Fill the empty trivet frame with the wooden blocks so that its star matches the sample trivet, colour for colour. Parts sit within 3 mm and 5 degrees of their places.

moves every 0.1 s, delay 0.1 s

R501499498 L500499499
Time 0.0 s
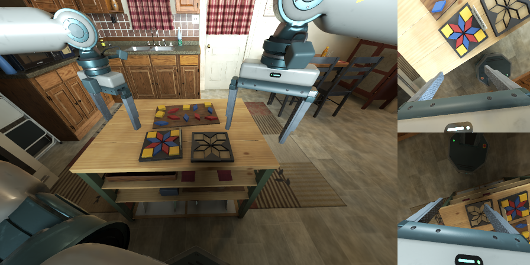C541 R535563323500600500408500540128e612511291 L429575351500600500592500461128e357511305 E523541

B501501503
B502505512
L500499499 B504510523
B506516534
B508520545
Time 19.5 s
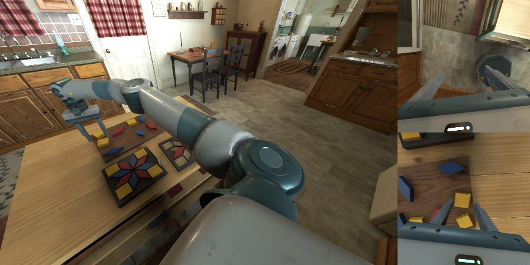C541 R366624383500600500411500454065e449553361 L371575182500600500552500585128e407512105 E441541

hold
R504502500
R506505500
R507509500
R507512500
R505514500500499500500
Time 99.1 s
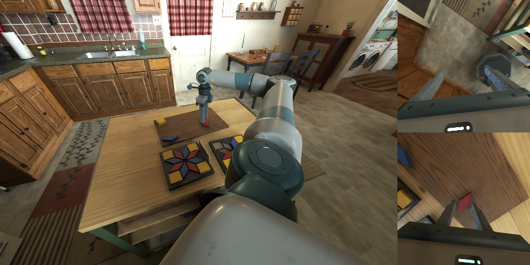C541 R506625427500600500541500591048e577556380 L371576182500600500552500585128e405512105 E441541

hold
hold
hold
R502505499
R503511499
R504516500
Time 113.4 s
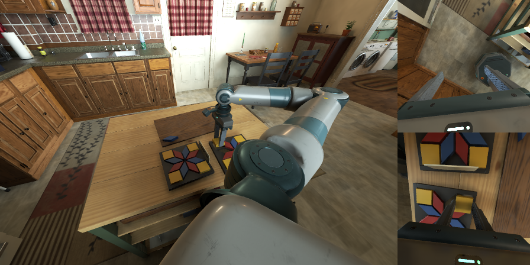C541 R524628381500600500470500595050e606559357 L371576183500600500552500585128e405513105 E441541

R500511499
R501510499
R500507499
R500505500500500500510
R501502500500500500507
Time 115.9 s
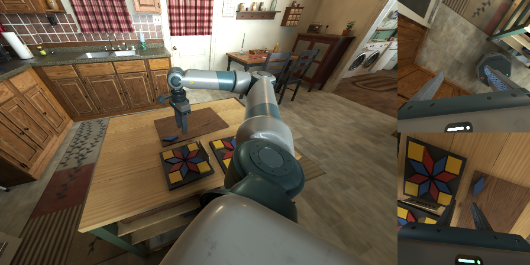C541 R473615389500600500444500583049e560555388 L371576183500600500552500585128e405513105 E441541

R457521507501493501500e458503510
R470522505501495501500e471503506
R481521503
R490516502
R496510501500499501500
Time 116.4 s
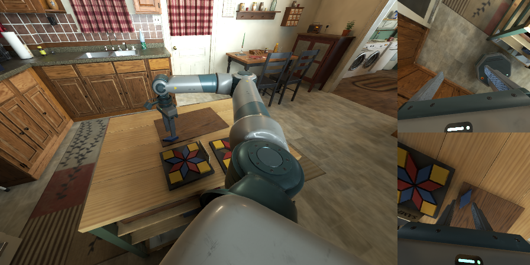C541 R459623392501600500437500578049e544556392 L371576182500600500552500585128e405513105 E441541

R499505500
R500502499
hold
hold
hold
R500505499
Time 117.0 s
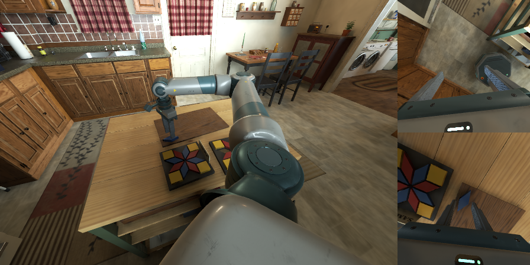C541 R458626392500600500436500577049e543557392 L371576182500600500552500585128e405513105 E441541

R500510499
R500515499
R500516499
R500513499
R500509499
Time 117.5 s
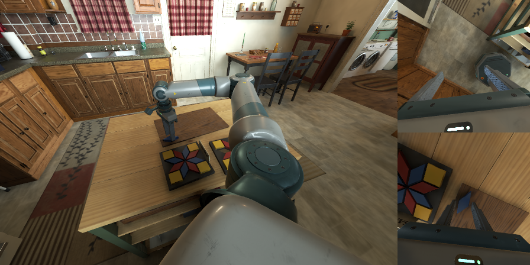C541 R458630392500600500436500577049e543558392 L371576182500600500552500585128e405513105 E441541

hold
hold
hold
R501499500500500500476
hold
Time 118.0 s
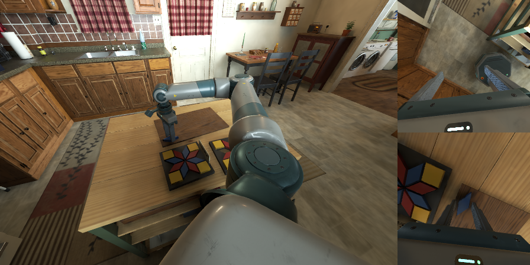C541 R458632392500600500436500577049e543559392 L371576182500600500552500585128e405513105 E441541

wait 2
R501498499
R501491499
R501483499
R504472498
R508465497500501500500
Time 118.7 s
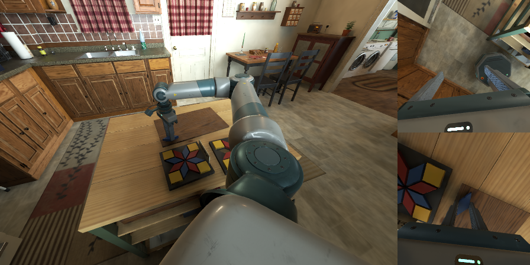C541 R458630392500600500436500577033e543558392 L371576182500600500552500585128e405513105 E441541

R516461495501502500500
R525461493500504500500
R537465490500506500500
R547471487500507499500
R557479484500508499500
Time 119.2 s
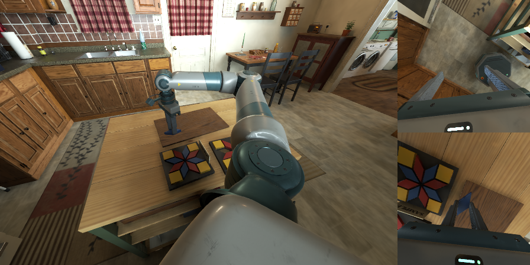C541 R464616390499600500439499579033e550555391 L371576182500600500552500585128e405513105 E441541

R564487482500509499500
R568493480499510500500
R570497480499510500500
R570498479499510499500
R570500479499510499500e565509460 Le499500501
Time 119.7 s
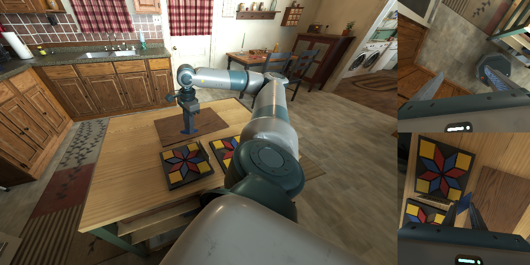C541 R488611383499600501449499586033e573555383 L371576182500600500552500585128e405513105 E441541

R570503479499510499500
R569507480500510500500
R566513480500510499500
R561518482500509499500e555512446
R551523484499507499500 Le501496501
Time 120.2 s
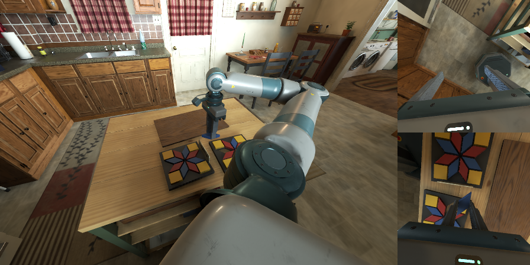C541 R515613376499600501462499592033e599558364 L371576183500600500552500585128e405513105 E441541

R541526487499506500500
R529526491
R520525494500503500500
R512520496
R506514498
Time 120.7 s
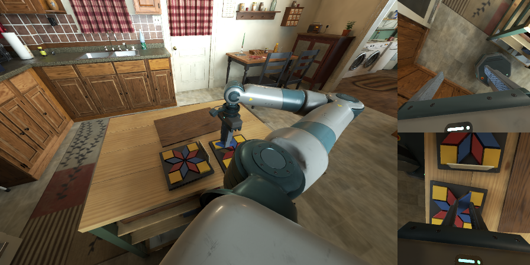C541 R531623371500600500469500595033e612561349 L370576183500600500552500585128e405512105 E441541

R503508499
hold
hold
R501500499
hold
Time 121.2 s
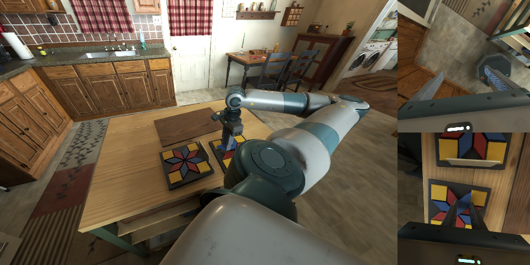C541 R532627371500600500470500595033e613561347 L370576183500600500552500585128e405512105 E441541

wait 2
R500503499
R500507499500501500500e499503501
R500510500e499504501
R500511500
R500509500
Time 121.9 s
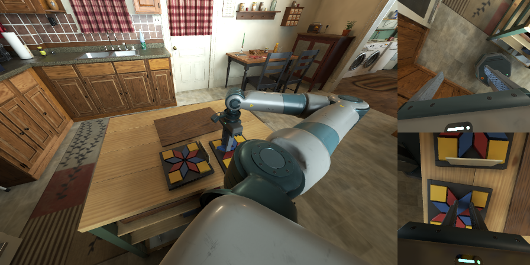C541 R532629371500600500470500596033e613561347 L370576183500600500552500585128e405512105 E441541

R500507499500500500510
R501504499500500500507
hold
hold
R501498500
R500493499
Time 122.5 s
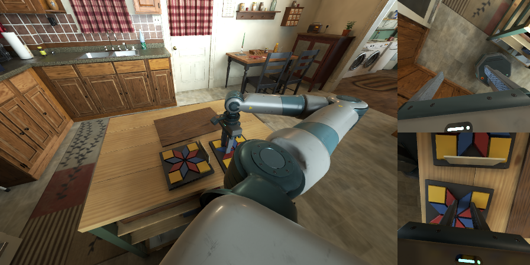C541 R532631371500600500470500596040e613561347 L370576183500600500552500585128e405512105 E441541

R501487499
R503476499
R508466499e504501494
R518458498
R529455497500500500540e517493474
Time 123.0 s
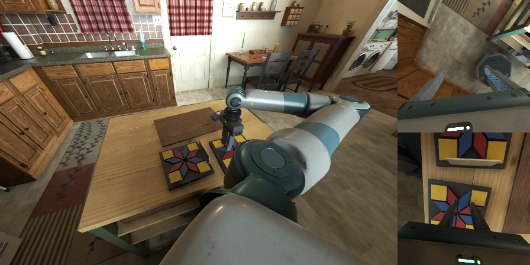C541 R533625371500600500471500596040e614561346 L370576183500600500552500585128e405512105 E441541

R543456496500500500540e525476458 Le500501500
R554458495500500500540e530462443
R562462494500500500540e530464434
R565467494500500500530e527477433
R562475495e519491443
